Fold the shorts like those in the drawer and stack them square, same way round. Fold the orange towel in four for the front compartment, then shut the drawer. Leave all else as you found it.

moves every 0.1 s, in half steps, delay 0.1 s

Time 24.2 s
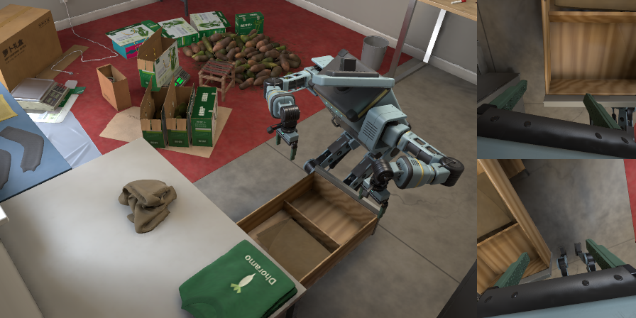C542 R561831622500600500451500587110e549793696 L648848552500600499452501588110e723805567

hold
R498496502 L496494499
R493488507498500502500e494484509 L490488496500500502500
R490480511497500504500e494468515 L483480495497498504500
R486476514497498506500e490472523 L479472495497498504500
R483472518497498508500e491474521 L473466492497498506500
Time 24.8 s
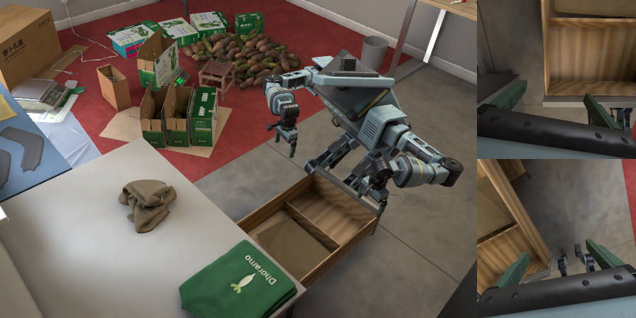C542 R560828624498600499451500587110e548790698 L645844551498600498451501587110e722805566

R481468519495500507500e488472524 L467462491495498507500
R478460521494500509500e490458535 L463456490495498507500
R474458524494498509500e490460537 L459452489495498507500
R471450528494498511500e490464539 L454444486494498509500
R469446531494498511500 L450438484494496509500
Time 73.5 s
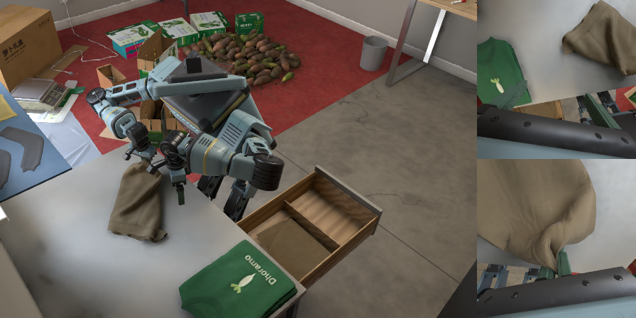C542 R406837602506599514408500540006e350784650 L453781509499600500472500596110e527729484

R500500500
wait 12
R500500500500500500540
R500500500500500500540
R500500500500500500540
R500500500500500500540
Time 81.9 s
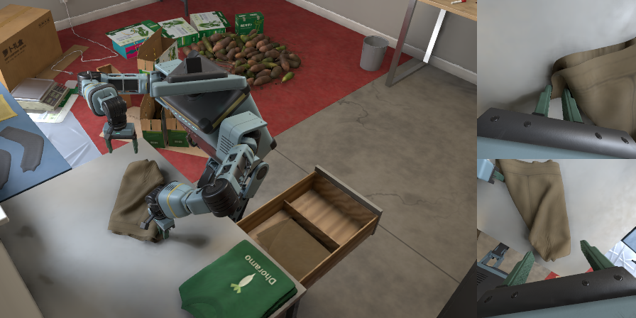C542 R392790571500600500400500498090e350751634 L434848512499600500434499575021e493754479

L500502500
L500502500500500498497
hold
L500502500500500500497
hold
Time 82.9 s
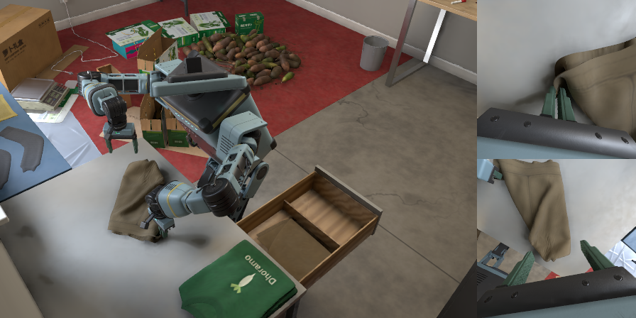C542 R392790571500600500400500498090e350751634 L434848512499600500434500575006e493753479

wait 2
R502500500500500498500
R508502501501502494500
R514502502500506490500
R518502501501508484500e499500506
R526500502501508480500e499498508
R530498505502512476500e496508512
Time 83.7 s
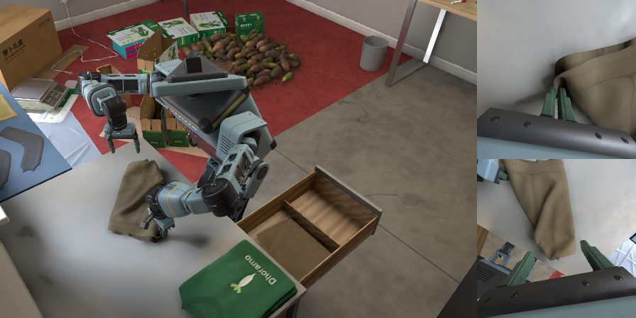C542 R395791571507600500400507501090e349752635 L434848512499600500434500575006e493754479

R536496506502514472500e496510514
R542494505503518468500e496512514
R546486503504520464500e495512515
R548482504506522461500e495512517
R550474502507526457500e495514521
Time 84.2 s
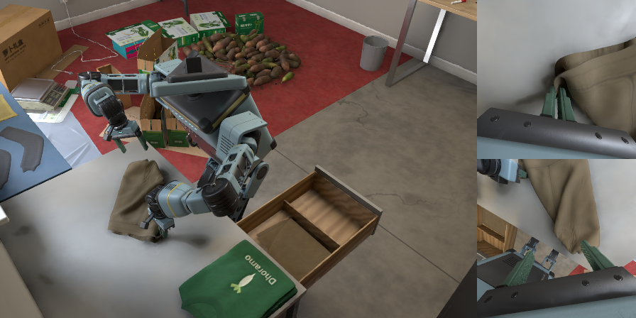C542 R405789573533594499407533516090e348754638 L434848512499600500434500575006e492753479

R553466500510530451500e497514520
R551456498512532447500e496514524
R546446493517534446500e497516522
R540436490519536442500e496518526
R533426485522538439500e498518526
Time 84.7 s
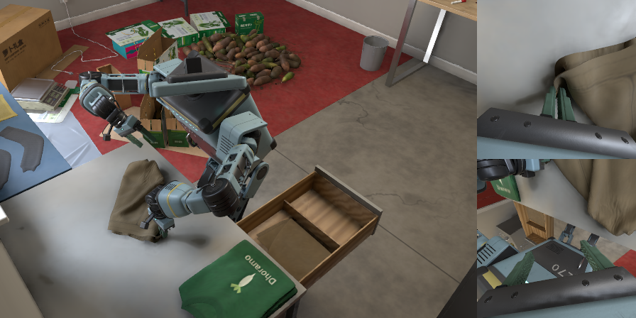C542 R418779572570571493438565544090e347758644 L434848512499600500434500575006e493753479

R522420479527540435500e497518530
R508412473531542432500e497518534
R491412468536542429500e499518532
R473408465538540427500e498520536
R456410461541540423500e501518535
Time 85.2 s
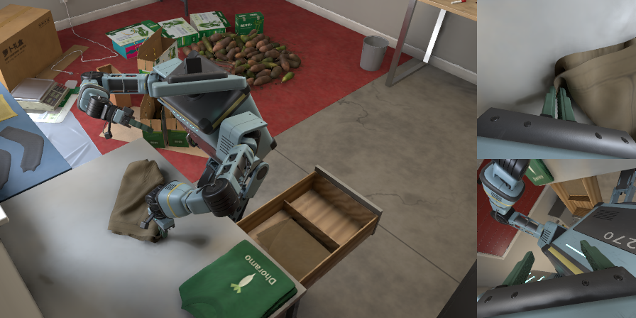C542 R423757567593524473504567574090e346762652 L434848512499600500434500575006e493754479

R438418456545540422500e500520536
R418424453547538420500e502516537
R402440452550536417500e504518537 L502506500
R388456454550536413500e506516539
R377478458552534413500e506516539
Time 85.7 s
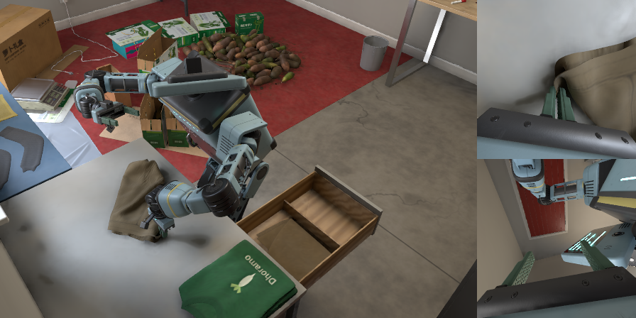C542 R404736555577478440562507578090e347766661 L434848512499600500434500575006e493753479

R370496465553530411500e506516539
R369514471551530411500e506514535
R372534479548528413500e508510538
R382548491546526414500
R394556501546524418500
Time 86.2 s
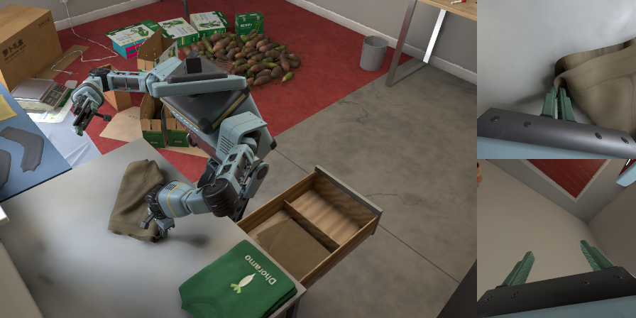C542 R370737547530469410551425542090e349769671 L434848512499600500434500575006e493754479

R409562510543522424500
R426560519540520429500e509496532
R443562525539516435500e509496530
R458560532536514439500
R472558536535512443500
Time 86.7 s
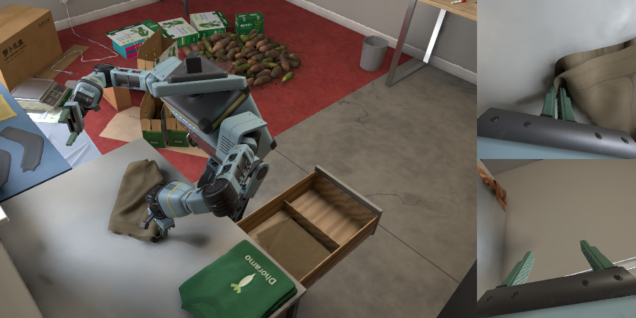C542 R348753550498498400491400502090e351769681 L434848512499600500434500575006e493754479

R486558538535508445500
R498556540533506447500
R509552544531506448500
R517544545530504450500
R523538544530500454500
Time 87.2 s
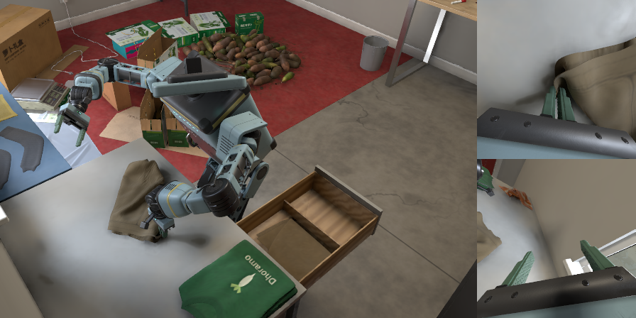C542 R345768561497530405442422477090e355766689 L434848512499600500434500575006e493754479

R530534543527498456500
R533528544525498459500
R536522542522498461500
R536516540522496465500
R534512538519494469500
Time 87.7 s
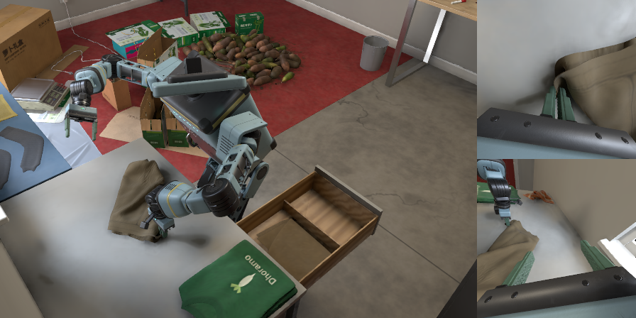C542 R353776574514550415418458462090e358765695 L434848512499600500434500575006e493754479

R533508536517494470500
R531506533514494474500
R530502529514496478500
R526500524511496482500
R521500520509496483500
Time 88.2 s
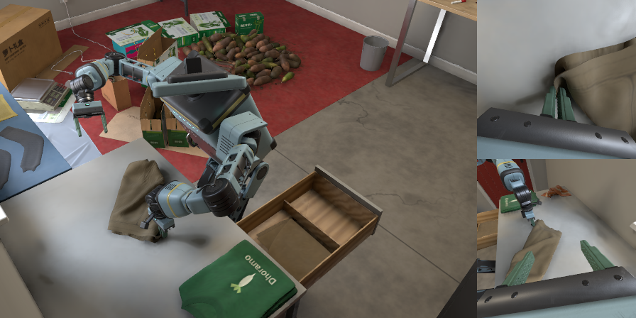C542 R362778583531557424412487454090e360764699 L434848512499600500434500575006e493754479

R516500517508496487500
R512498514506496491500
R509498509503498494500
hold
R500500500500500498500
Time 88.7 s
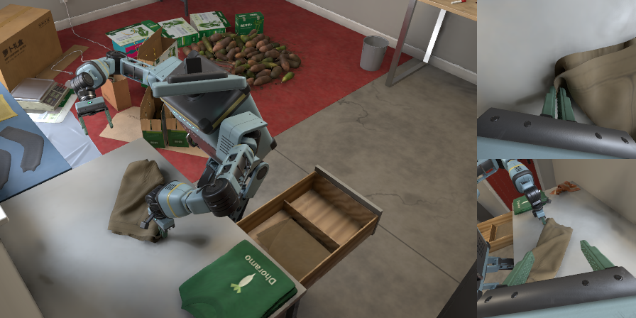C542 R367777588540557428413499451090e361763700 L434848512499600500434500575006e493754479

hold
hold
R500500498 L502498500
L502492500500502498500
L500484502500504498500
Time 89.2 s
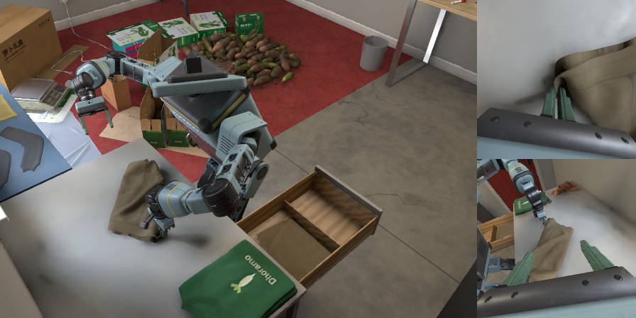C542 R367777588540557428413500451090e361763700 L434848512499600500434500575005e493753479

L498478502500504500500
L498472502500504500495
L500470500500504500500
L498468500500506500500
L498464502500506500500
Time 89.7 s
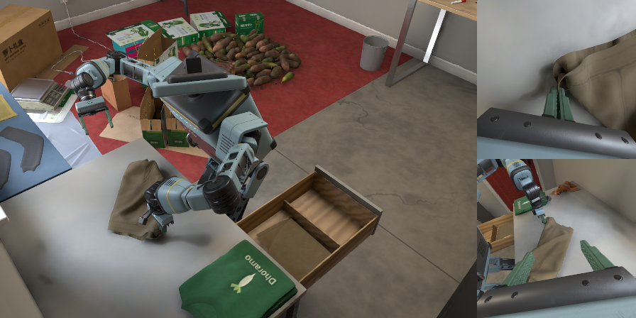C542 R367777588540557428413500451090e361763700 L434842513500600500437500577002e494750479

L497462504500506500500
L498458502500508500500e510484500
L498456502500508500500
L498454502500508500500
L498452502500508500500
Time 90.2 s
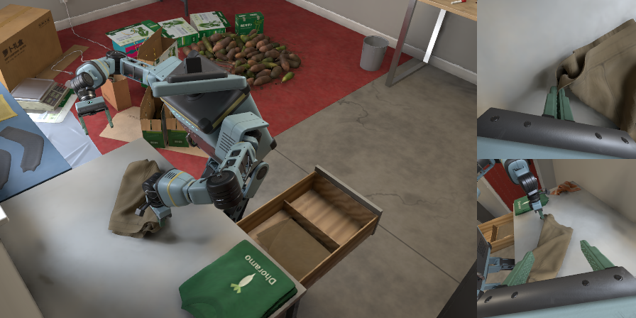C542 R367777588540557428413500451090e361763700 L433831513500600500442500581002e496745480

L498450502500510500500
L498448502500512500500
L496446501500514502500
L494446501499518504500e514486502
L494444501499522506500e520484501
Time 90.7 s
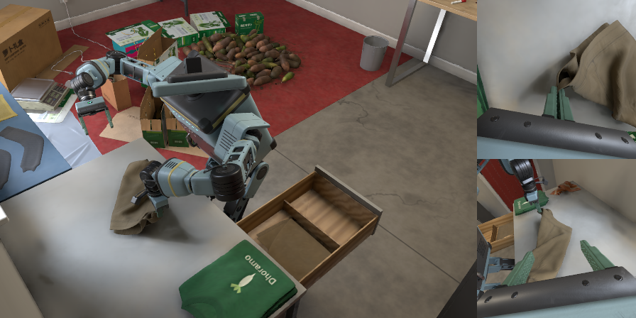C542 R367777588540557428413500451090e361763700 L432817513499600499450500587002e499737481

L494444499499524506500e520480503
L494442499499526506500e517478505
L494444499499526506500e518484503
L494442499499526508500
R500502500 L494444499499526508500
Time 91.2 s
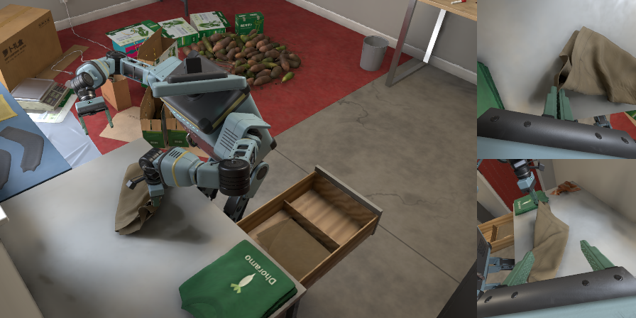C542 R367777588540557428413500451090e361763700 L430802513493600499470498595002e504733482

L494442501499526506500
L494444501499526506500
L492444501499526508500
L494444499499526508500
L494442499499526506500e510494502
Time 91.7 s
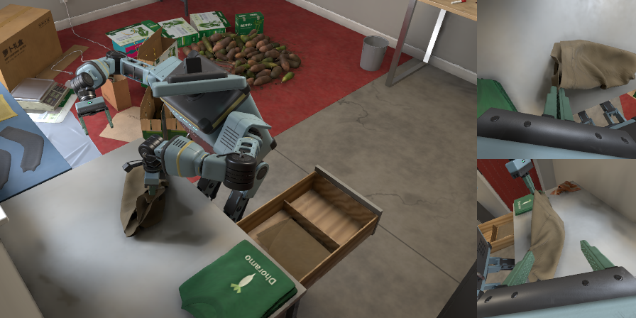C542 R367777588540557428413500451090e361763700 L428787513487599501494498600002e508728483

L494442499501526506500
L494442499499526508500
L496442499499526508500
L496442499501524508500
L496440497504524511500
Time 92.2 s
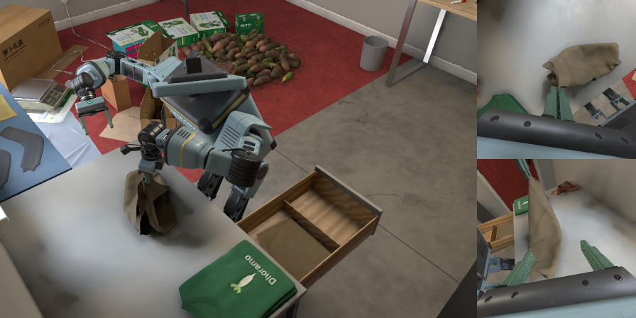C542 R367777588540557428413500451090e361763700 L427771513481598504518500598002e510726484

L497440495506524513500
L497438495506522513500e511504498
L498438498508522513500
L498442498508522511500
L499442496508520511500
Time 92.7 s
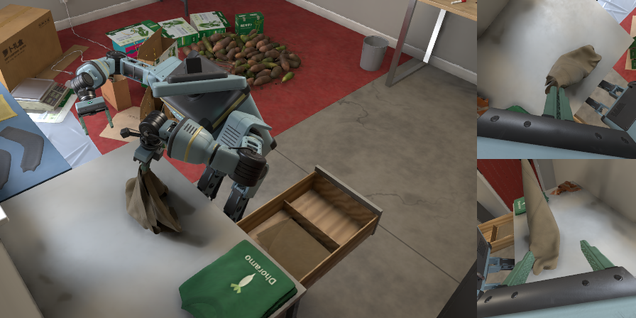C542 R367777588540557428413500451090e361763700 L426755512472595514539498592002e513725484

L499444496506520511500
L500448498506518511500
L500450498506518511500
L501452496506516511500
L498454498506516511500
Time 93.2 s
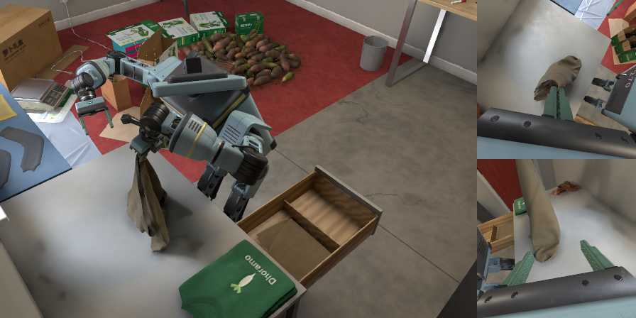C542 R367777588540557428413500451090e361763700 L426741511467591525555497584002e513724485

L500458498505516509500e490502498
L500462498505514507500
L498464498505512507500
L500466498505512509500
L500466498505512509500
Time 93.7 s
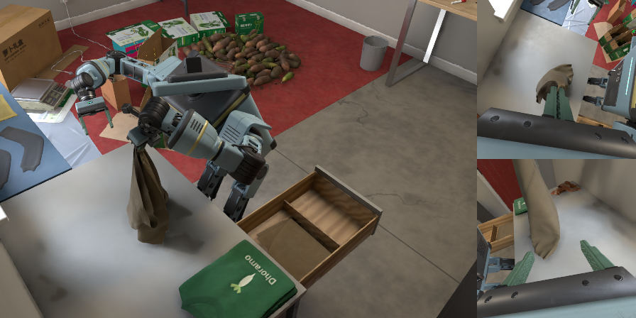C542 R367778588540557428413500451090e361763700 L425730510464587534565498576002e511723485

L500470498503512507500
L500472500503510505500
L500476500503508505500
L502478498503508505500
L502480498503506505500
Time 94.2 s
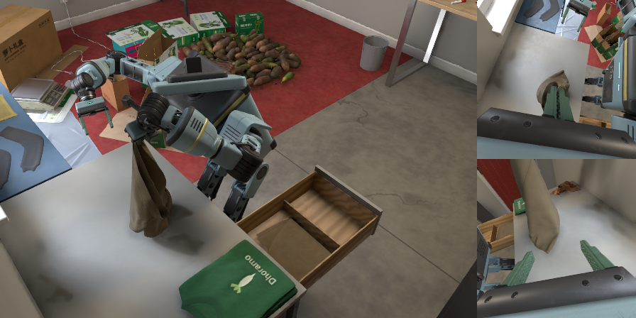C542 R367778588540557428413500451090e361763700 L425722510462584540572499569002e509722486

L500482498503506505500
hold
hold
hold
hold
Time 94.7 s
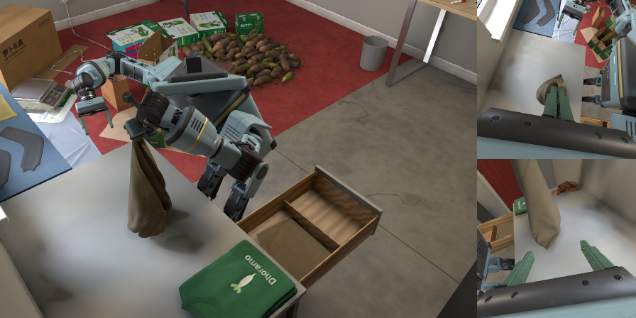C542 R367777588540557428413500451090e361763700 L425719510462582543575500566002e508721487

hold
hold
hold
hold
hold
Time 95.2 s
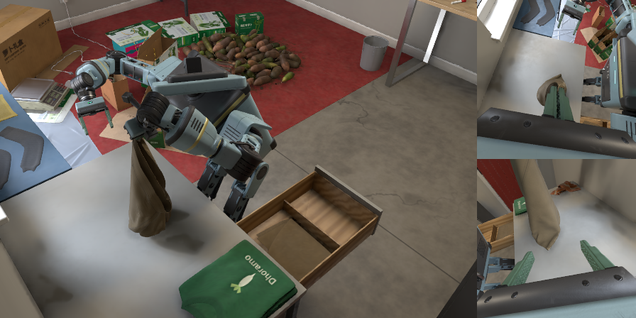C542 R367777588540557428413500451090e361763700 L425719510462582543575500566002e508721487

hold
hold
hold
hold
hold
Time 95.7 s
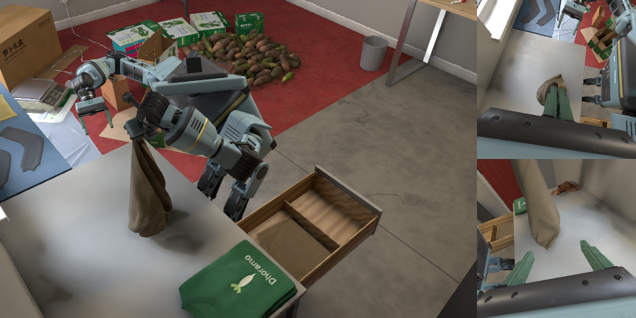C542 R367777588540557428413500451090e361763700 L425719510462582543575500566002e508721487

hold
hold
hold
hold
hold
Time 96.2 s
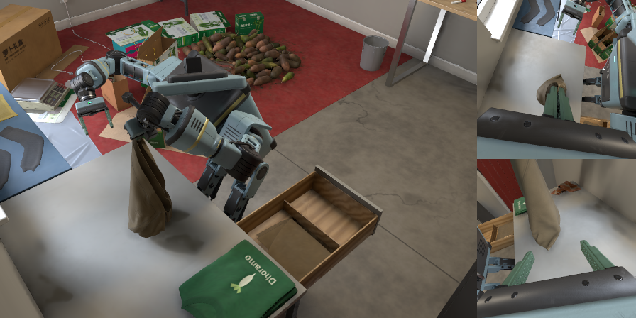C542 R367777588540557428413500451090e361763700 L425719510462582543575500566002e508721487

hold
hold
hold
hold
hold
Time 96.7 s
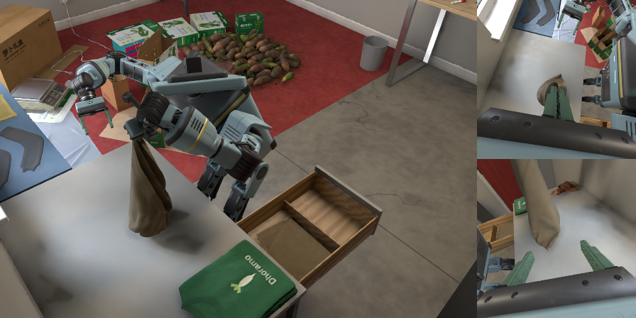C542 R367777588540557428413500451090e361763700 L425719510462582543575500566002e508721487

hold
hold
hold
hold
L500496500502498500500
L500494500502494498500
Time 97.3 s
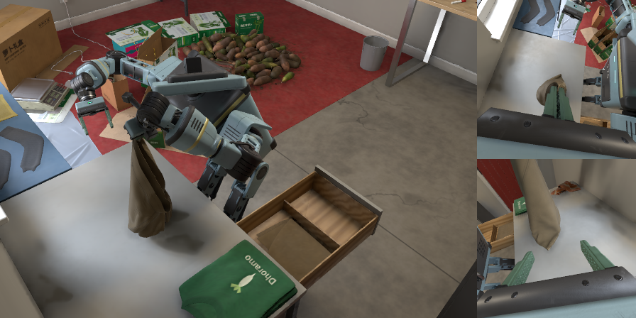C542 R367777588540557428413500451090e361763700 L425719510462582543575500566002e508721487

L498494500504492499500
L498494500504492499500
L498492498507492497500
L498490500507490497500
L498492500507488497500
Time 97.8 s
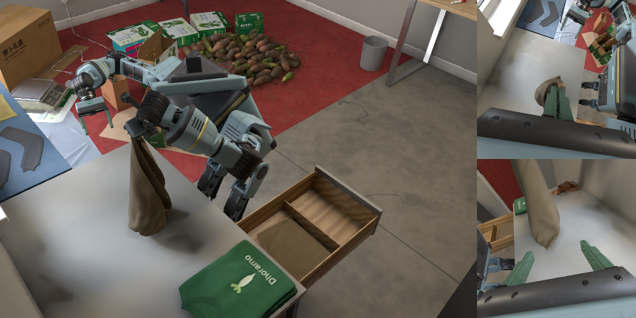C542 R367777588540557428413500451090e361763700 L425718509461581544570495572002e508720487

L498490500507486497500
L496490497509486495500
L496490497509486495500
L496490497509484495500
L498486498509482495500
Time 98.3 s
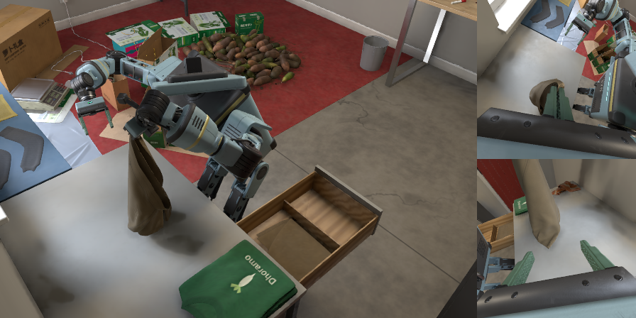C542 R367777588540557428413500451090e361763700 L424715509458580544560488579002e509719488

L498486498511482494500
L496486497511482494500
L494486497511480494500e495498503
L494484497511478494500
L496484497513476494500
